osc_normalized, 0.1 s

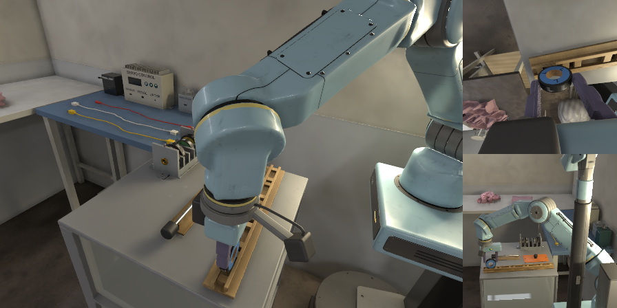R 432 511 62, 0 0 -100, 6 -100 0, 47. Base. Camera 348 728 356, 33 -81 -49, -91 -41 8

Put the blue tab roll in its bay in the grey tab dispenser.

[0.018, -0.006, 0.095, 0.001, -0.001, 0.093, -0.15, 0.000, 0.000, 0.000]
